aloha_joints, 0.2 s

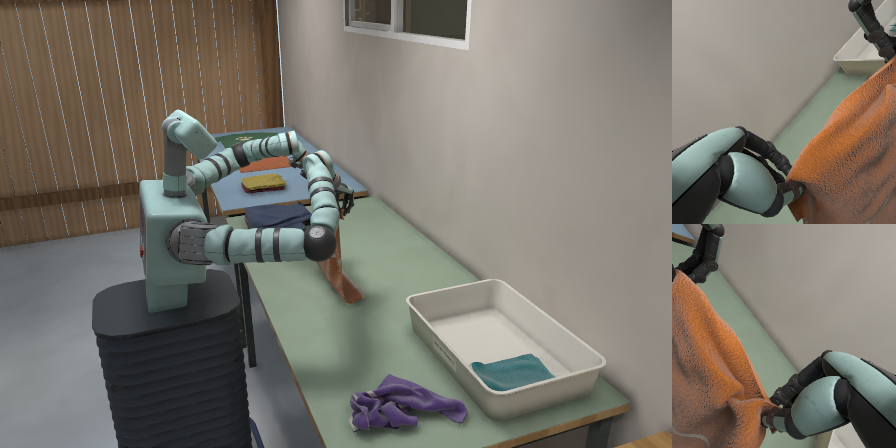R joints 86 48 -43 106 101 -113 95, 534 -76 308, 0 8 -100, 98 21 2, 0, tips 15 30 105, 18 45 106, 3 38 104. L joints 92 59 -53 108 102 -101 92, 533 110 309, 0 -8 -100, -99 17 -1, 0, tips 16 -35 103, 17 -53 104, 3 -42 107. Torso joints 226. Base. Camera -59 -1574 939, 33 86 -38, 93 -37 -3
[1.601, 1.033, -0.932, 1.893, 1.788, -1.755, 1.602, 0.00, 0.016, -0.035, 0.103, 0.017, -0.053, 0.104, 0.003, -0.042, 0.107, 1.498, 0.837, -0.747, 1.848, 1.757, -1.970, 1.650, 0.00, 0.015, 0.030, 0.105, 0.018, 0.045, 0.106, 0.003, 0.038, 0.104, 0.226, 0.000, 0.000, 0.000]

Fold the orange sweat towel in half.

[1.586, 1.054, -0.956, 1.970, 1.797, -1.766, 1.661, 0.00, 0.017, -0.059, 0.090, 0.017, -0.041, 0.100, 0.004, -0.027, 0.098, 1.473, 0.851, -0.768, 1.923, 1.780, -1.998, 1.719, 0.00, 0.017, 0.064, 0.087, 0.015, 0.019, 0.093, 0.004, 0.031, 0.099, 0.226, 0.000, 0.000, 0.000]
